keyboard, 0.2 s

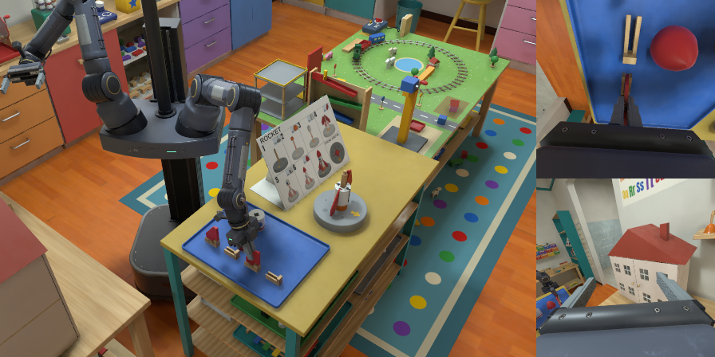R -859 898 1532, 13 7 -99, -99 10 -13, 110. L -48 1262 1086, 27 94 -20, 60 0 80, 5. Base. Camera 1328, 0 65 76, 100 0 0

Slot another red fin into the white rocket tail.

L> r18 x5
